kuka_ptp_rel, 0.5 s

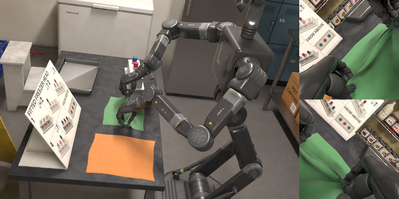R joints 73 36 -99 104 -151 60 -102, 499 -95 53, 8 1 -100, 98 18 8, 1, tips 15 30 124, 20 45 124, 4 47 125, -12 47 122, -28 49 110. L joints 35 28 -51 101 22 -71 38, 488 94 26, 1 0 -100, -96 27 -1, 14, tips 15 -33 124, 21 -62 126, 4 -62 126, -13 -60 122, -27 -61 109. Torso joints 388. Base. Camera 566 1407 1033, -11 -83 -55, -99 4 14

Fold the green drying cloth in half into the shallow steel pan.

R: PTP_REL {A1 0.72, A2 0.37, A3 0.06, A4 0.28, A5 1.17, A6 -0.53, A7 -1.18}
R: GRIP(0.0)
L: PTP_REL {A1 -10.12, A2 5.38, A3 0.43, A4 10.39, A5 -12.54, A6 6.83, A7 6.40}
L: GRIP(19.8)
L: SET_thumb({thumb_x 0.0, thumb_y 0.9, thumb_z 0.1})
L: SET_ring({ring_x -0.4, ring_y -2.3, ring_z 0.3})
L: SET_little({little_x 0.0, little_y -3.4, little_z 0.0})
